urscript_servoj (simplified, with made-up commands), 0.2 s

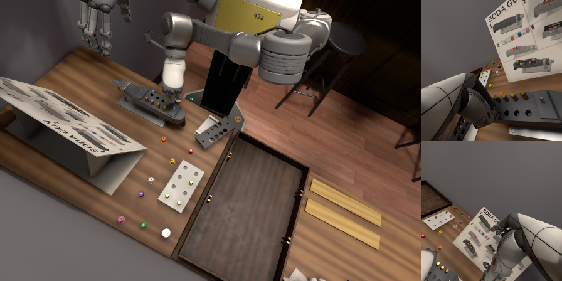R joints 90 80 -42 109 -91 98 -130, 514 -258 374, 0 0 -100, 100 0 0, 104, tips 9 -10 133, 25 112 135, 7 113 135, -11 113 131. L joints 112 13 -90 119 78 -99 152, 463 -144 117, 6 3 -100, -91 -40 -7, 0, tips 17 -38 134, 17 -61 135, 7 -48 68, -11 -46 61. Torso joints 654. Base. Camera 882 40 766, -46 1 -89, -34 92 19
right: servoj([1.5638, 1.4034, -0.7310, 1.9063, -1.5878, 1.7166, -2.2681])
right: rq_move(0)
right: set_thumb([0.009, -0.010, 0.133])
right: set_index([0.025, 0.112, 0.135])
right: set_middle([0.007, 0.113, 0.135])
right: set_ring([-0.011, 0.113, 0.131])
left: servoj([1.9615, 0.2191, -1.5794, 2.0787, 1.3672, -1.7278, 2.6597])
left: rq_move(254)
left: set_thumb([0.017, -0.038, 0.134])
left: set_index([0.017, -0.061, 0.135])
left: set_middle([0.007, -0.048, 0.068])
left: set_ring([-0.011, -0.046, 0.061])
set_torso([0.654])
set_base([0.000, 0.000, 0.0000])

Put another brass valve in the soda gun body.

left: servoj([1.9597, 0.2169, -1.5817, 2.0801, 1.3658, -1.7273, 2.6628])
left: rq_move(255)
left: set_thumb([0.016, -0.051, 0.130])
left: set_index([0.019, -0.048, 0.131])
left: set_ring([-0.011, -0.047, 0.060])
